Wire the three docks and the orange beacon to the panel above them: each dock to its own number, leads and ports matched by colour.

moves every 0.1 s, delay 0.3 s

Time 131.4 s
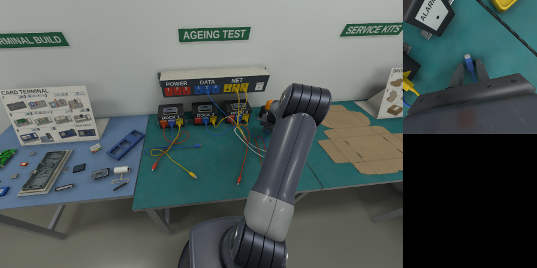C547 R594662407516594531589500454030e559558326 E494547

hold
R501502498
hold
hold
hold
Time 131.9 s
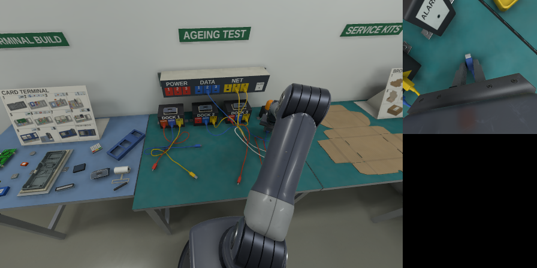C547 R594662407516594531589500454015e559558326 E494547

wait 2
R501495499
R501486498
R500471496500499499500
R498459492500498500500
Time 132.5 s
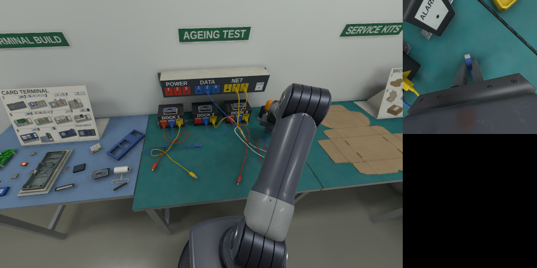C547 R594662407516594531589500454014e559558326 E494547

R497451484500495500500
R497450477500493500500
R496449473500492500500
R495451473500492500500
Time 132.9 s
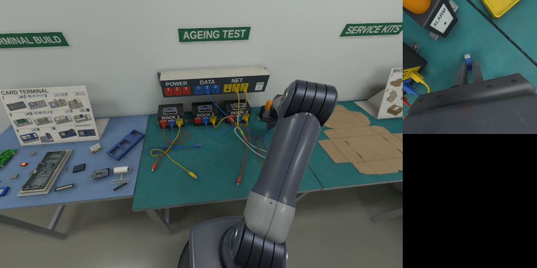C547 R594651405516594531589499455014e557552321 E494547

R491451475500491501500
R486452477500490501500
R475456483500490500500
R463463492500490500500
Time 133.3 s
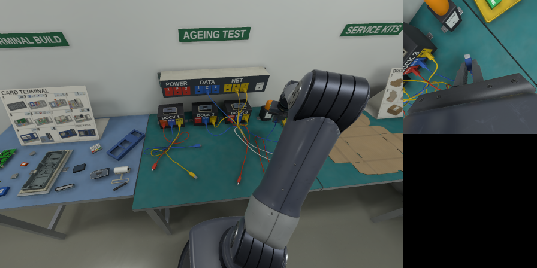C547 R592630395513594533594499465014e553540306 E494547

R453473501499490500500
R448483508499490500500
R447491514500491500500
R447497517501492500500
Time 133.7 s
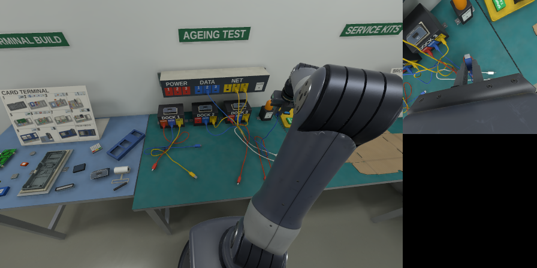C547 R581611388508594535598500480014e545533294 E494547

R447501519501493501500
R448503520500494501500
R448503520500494500500
R447503521500494500500
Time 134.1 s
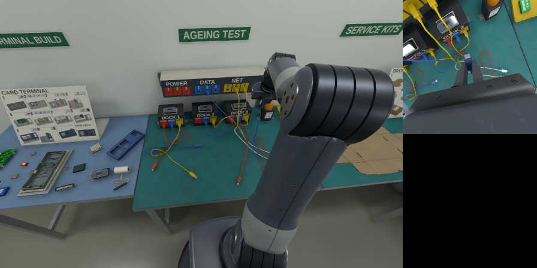C547 R559607393504594535600499493014e539532293 E494547

R448504520500494501500
R450504521500494501500
R458502525501495500500
R470502528501496500500
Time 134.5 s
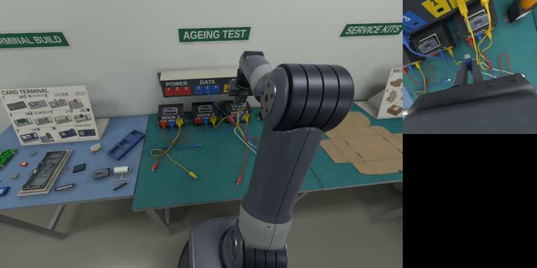C547 R536608402500594535600499502014e534534299 E494547

R484501524
R495500516
R500499508
R501499503
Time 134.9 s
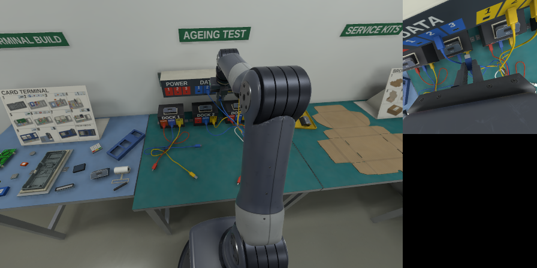C547 R518609412498594535600499510014e528540310 E494547

R501499501
hold
R500499499
hold
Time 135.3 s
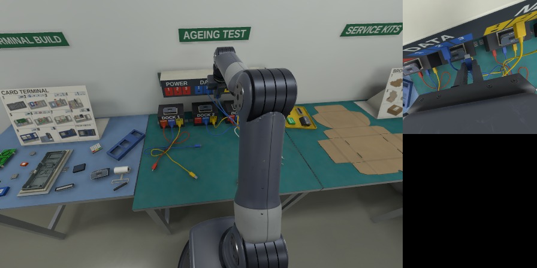C547 R516610417497594535599499510014e527543314 E494547

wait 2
R501499505500499501500
R501498511
R500499514
R500499513
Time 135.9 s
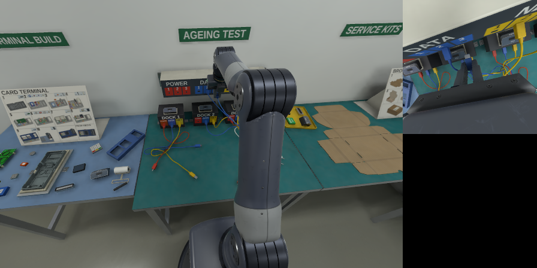C547 R516609418497594535599499510014e527543314 E494547

R500499510
R500499508
R499499509
R499499513
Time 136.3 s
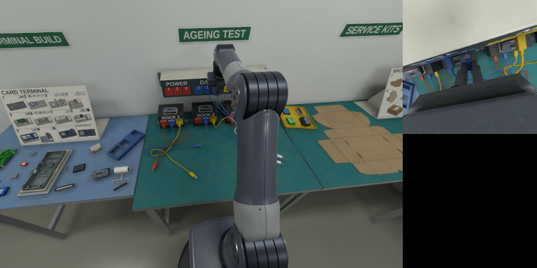C547 R516609424496594535599500511014e527546319 E494547

R499499517502500501500
R499500519
R499500517
R499500514
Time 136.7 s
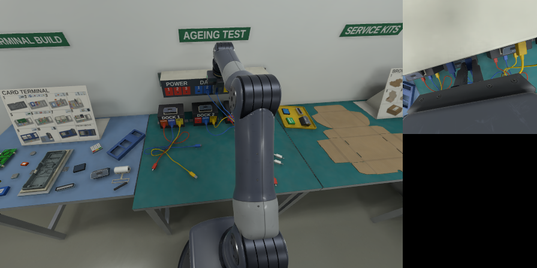C547 R515609427496595532599500511014e527550324 E494547

R499500509
R500500504
R500500503
hold
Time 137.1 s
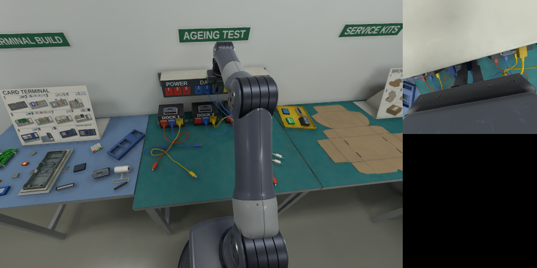C547 R515609428496595532599501511014e527552327 E494547

hold
R500499504502500500510
R500499504502500500505
hold
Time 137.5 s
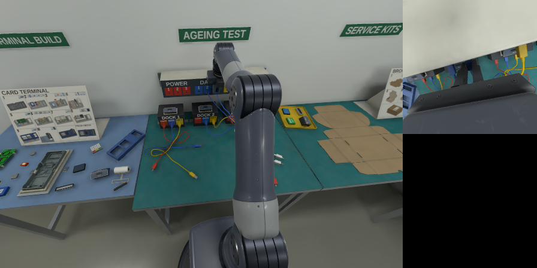C547 R515609427496594534599501511014e527550324 E494547

hold
R501498498500500500511
R502494493
R502488487
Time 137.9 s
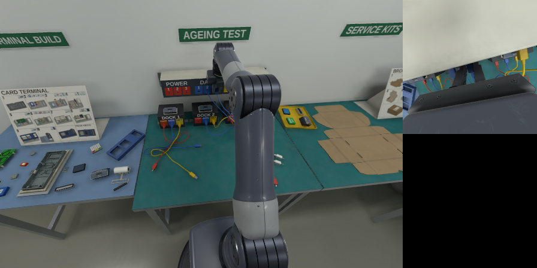C547 R515609428496593535599500511019e527550324 E494547

R503481475
R506480464500501500500
R515487456500508500500
R525498454500516500500
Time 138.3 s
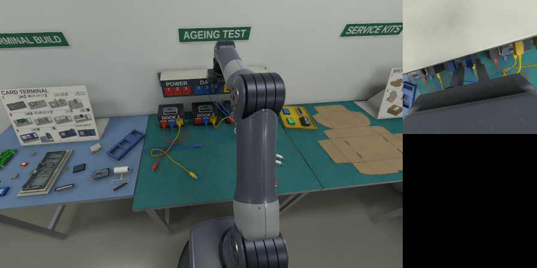C547 R516606424496593535599500511030e527548321 E494547

R532507456500523500500
R537512459499527500500
R539514461499528500500
R539514461499529500500
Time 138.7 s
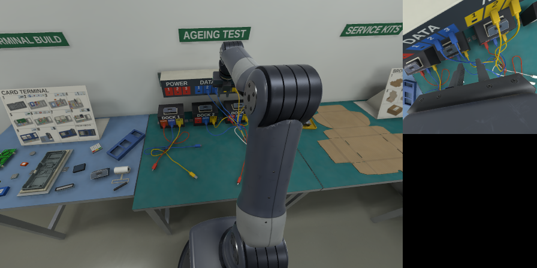C547 R524603406501593536600501495030e529537304 E494547

R538514461499529499500
R539514460499529499500
R539514460499529500500
R538515462500529500500
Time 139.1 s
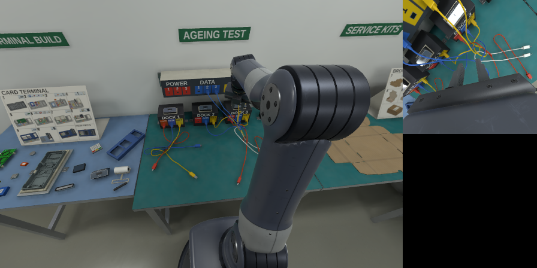C547 R540609389515594531589501454030e532531291 E494547

R539517462500530500500
R539518462499530500500
R539520464499530500500
R538522467499530499500
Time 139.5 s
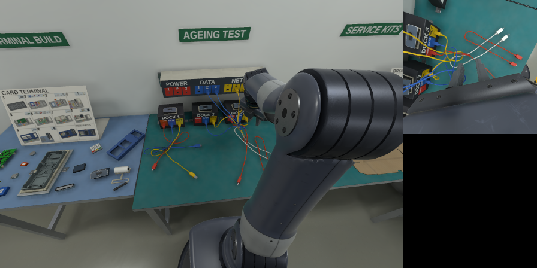C547 R557616373527594522561501421030e534529283 E494547

R537526470499531499500
R535530475500530500500
R531537485500529500500
R527544494500527500500
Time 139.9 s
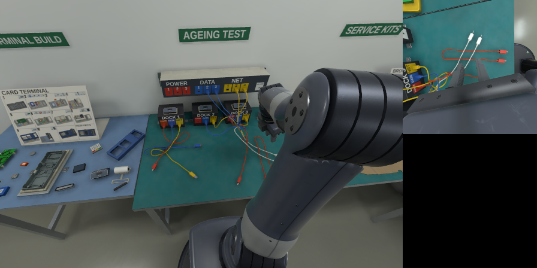C547 R574625358534594507520500402030e537529282 E494547

R521546500500522500500
R514543501500516499500
R507531501500508499500
R502518500500503500500
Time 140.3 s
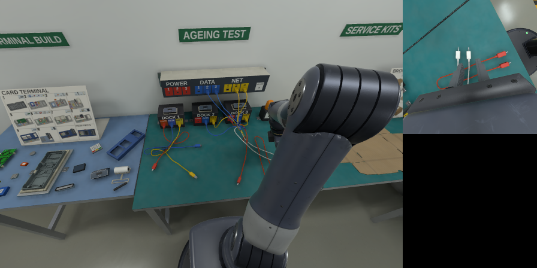C547 R587642353533594492478500402030e544533294 E494547

R500508499
R500503499
hold
R500500500
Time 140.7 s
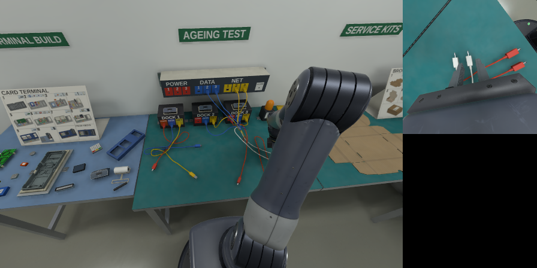C547 R589654353532594488467499406030e549539305 E494547

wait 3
R501502500500502500500
R502506500500505500500
R504512500500507499500
R504516500500508499500
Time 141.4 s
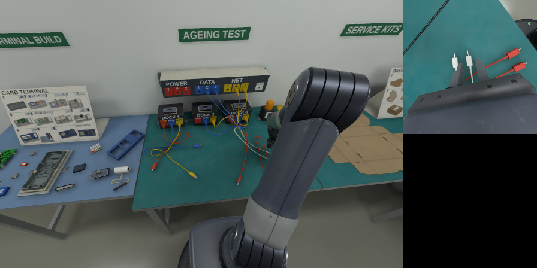C547 R589655353532594489467500406030e549539306 E494547

R502515500
R501511499
R500506499501500500500
hold
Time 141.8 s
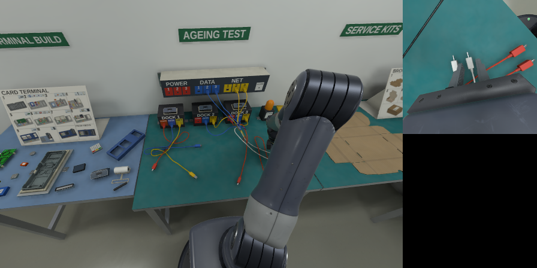C547 R591660353531594485458500409030e552542310 E494547

hold
R499501500500500500471
hold
hold
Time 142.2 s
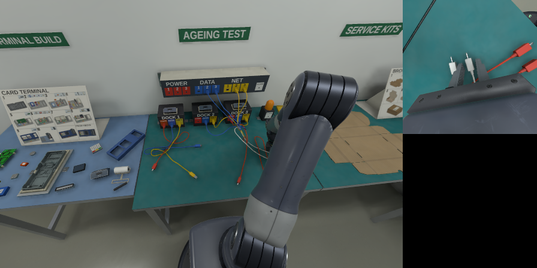C547 R591663353531594486457501410029e552543312 E494547

R499501498
hold
hold
hold
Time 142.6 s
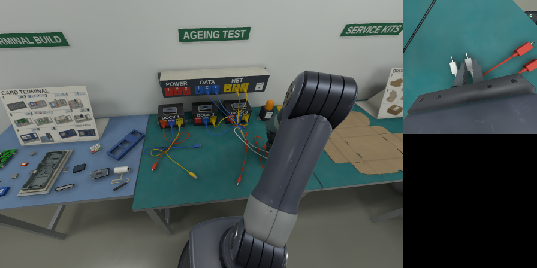C547 R591663354532594486457501410014e552543312 E494547

hold
R500495498
R500487498499499501500
R502475500500494500500
R505470502500488500500
R509479503500480500500
R512493503500474500500
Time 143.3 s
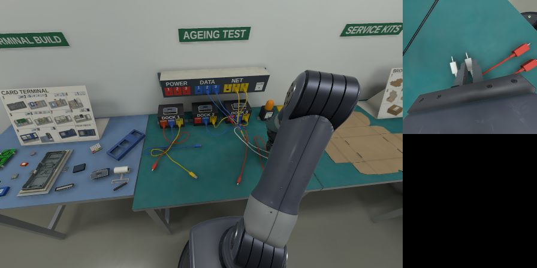C547 R591660353531594486458500409014e552542310 E494547

R513500503500471500500
R512501504500470500500
R511501504500470500500
R512501505500470500500
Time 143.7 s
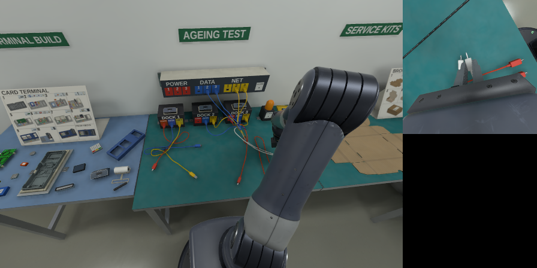C547 R594652355534594494484500401014e550538303 E494547

R512500507501470500500
R510501510500470500500
R508500515500470500500
R507501519500470500500
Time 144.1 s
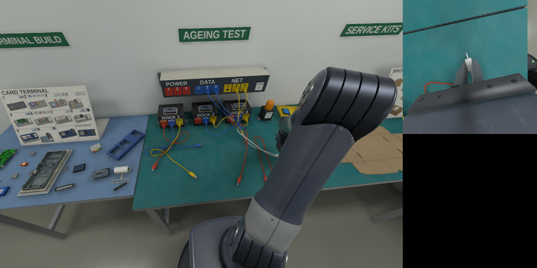C547 R600652357533594510528500404014e553537300 E494547

R506500525500470500500
R504500530500470500500
R501499537501470500500
R499499543501470500500
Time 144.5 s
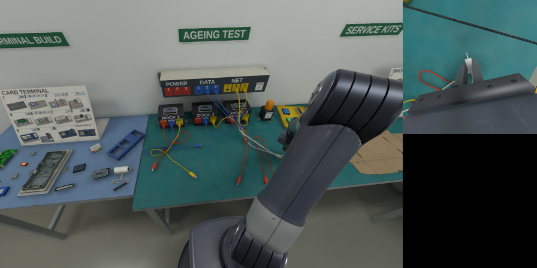C547 R603653363526594523566500425014e556538300 E494547

R497499550500470500500
R496499554500472500500
R495499555501473500500
R495499552501475500500
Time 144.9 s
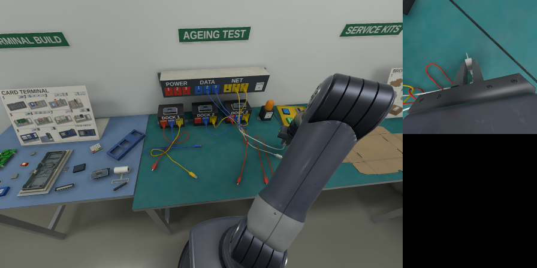C547 R604653379514594532592500461014e561543306 E494547

R495500548501481500500
R496502540501489500500
R496502528501495500500
R498501515
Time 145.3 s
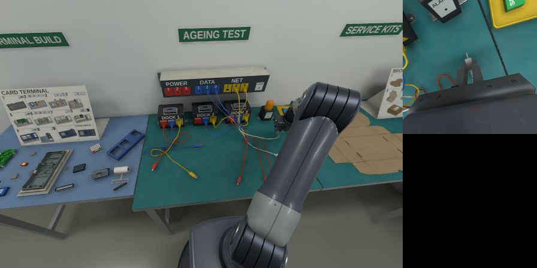C547 R602652402500594535600500500014e566554319 E494547

R499500507
R500500503
R500499501
R500499500
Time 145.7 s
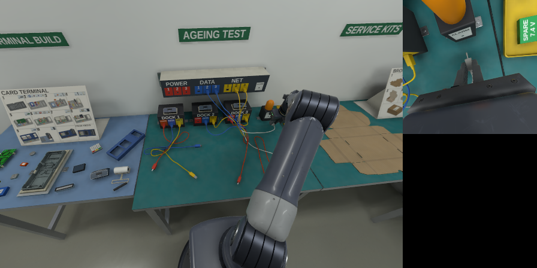C547 R600653415496594535599500511014e567563327 E494547

hold
hold
hold
R500499500
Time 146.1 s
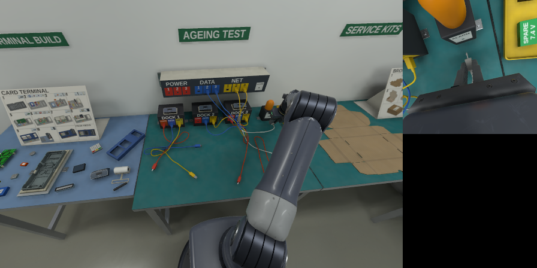C547 R600653416496594535599500510014e567564328 E494547

R500499504500499499500
R499500509
R499500513
R500499514501500500500
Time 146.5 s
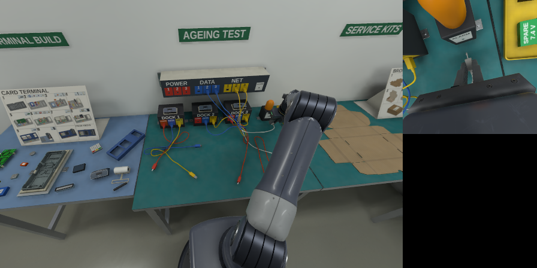C547 R600653416496594535599500510014e567564328 E494547

R499499511
R499499508
R499499507
R499499508
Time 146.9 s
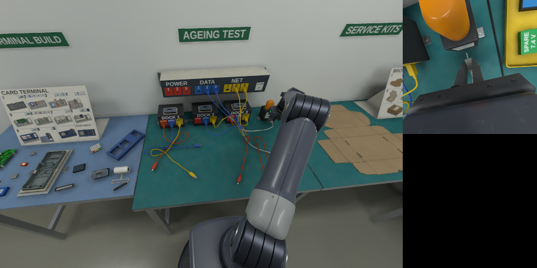C547 R600654422497594535599499511014e567568331 E494547

R498499514
R498500516
R498500516
R498500517
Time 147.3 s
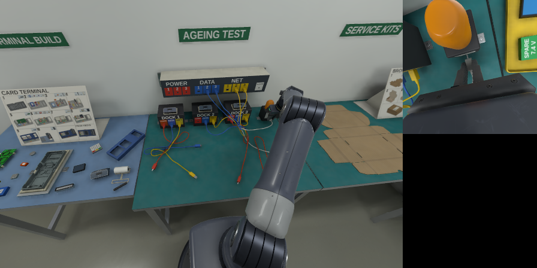C547 R600653425496594535599500511014e567571333 E494547

R498501516
R499501515
R499501510
R500501505
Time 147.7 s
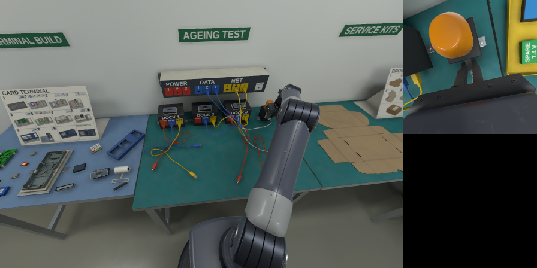C547 R600653428496594533599500511014e568575337 E494547

R500501504
R499500504
hold
hold
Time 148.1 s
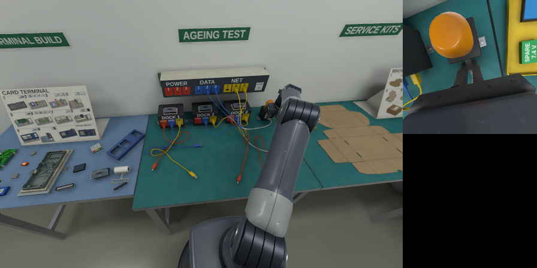C547 R600653428496594534599500511014e567574335 E494547

R499500505502500500510
R499500505502500500505
hold
hold
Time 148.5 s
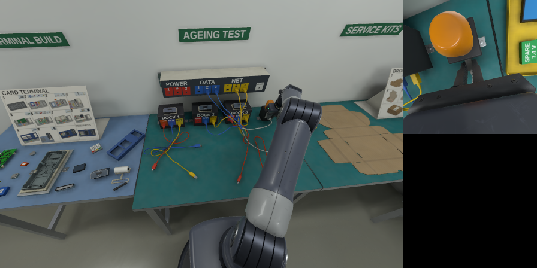C547 R600653427496594534599500511014e567573335 E494547

R499496496500500500511
R500491490
R502484480
R503479469
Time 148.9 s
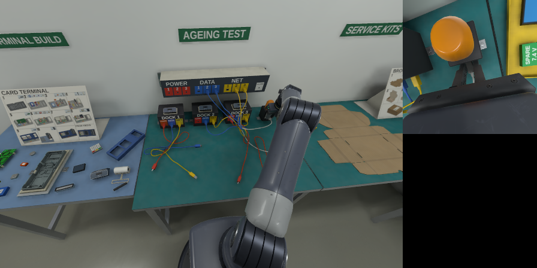C547 R600654428497593536599499511019e567574335 E494547

R503480457500504500500
R504487448500510500500
R503493443500516500500
R502497442500521500500
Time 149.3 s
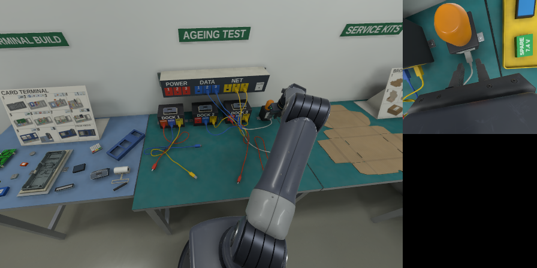C547 R600648420496593536599499511030e566565329 E494547

R501499443499523500500
R502500443499524500500
R502500442499525500500
R501500443499526500500
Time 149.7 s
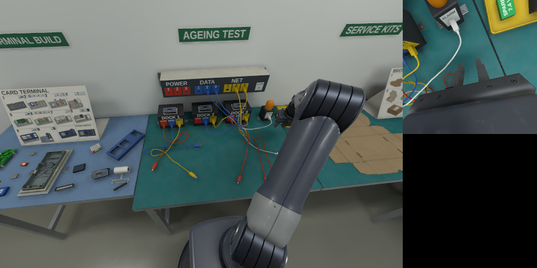C547 R602645397505593536599499489030e562548313 E494547

R500500445499528500500
R498501448499529500500
R497501455499530500500
R496500461500531500500
